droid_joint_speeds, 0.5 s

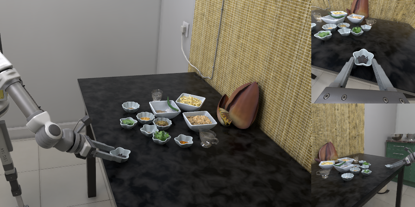R joints -21 73 16 61 64 48 59, 539 509 32, -12 86 -50, 99 14 0, 54. Torso joints 228. Camera 1501 261 713, -83 34 -44, 34 94 6

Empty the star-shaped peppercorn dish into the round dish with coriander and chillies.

[0.00, -0.04, 0.01, 0.02, 0.00, 0.00, 0.02, 0.45, 0.000]
